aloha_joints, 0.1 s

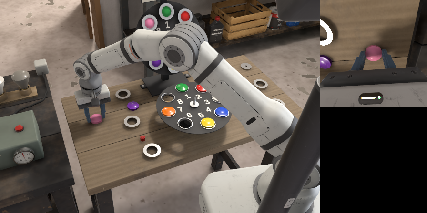R joints -50 53 72 0 55 36, 494 509 22, 0 0 -100, -23 97 0, 43. Torso joints 451. Camera -356 446 847, 72 -15 -68, -18 -98 2
[-0.865, 0.933, 1.253, 0.002, 0.955, 0.631, 0.39, 0.451]

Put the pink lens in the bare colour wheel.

[-0.831, 0.843, 1.368, 0.002, 0.929, 0.598, 0.36, 0.451]
